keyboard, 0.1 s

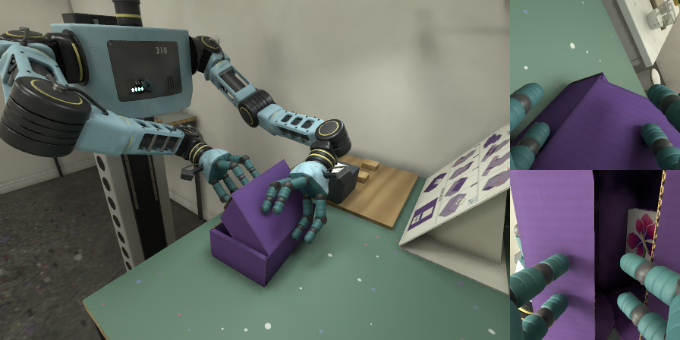R -9 302 494, 77 29 -57, -24 96 16, 38, tips 18 -27 131, 19 27 131, -19 27 131, -19 -31 130. L 73 311 394, -50 53 -69, -68 -73 -6, 80, tips 18 49 131, 19 -48 131, -19 -47 131, -19 48 131. Base. Camera 416, 1 45 89, 100 -3 0

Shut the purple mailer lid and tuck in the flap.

R> a2 f3 w1 i3 j3 x5 thumb 0 3 -1 index 0 -4 -1 middle 0 -5 -1 ring 0 7 0 L> a1 k1 l1
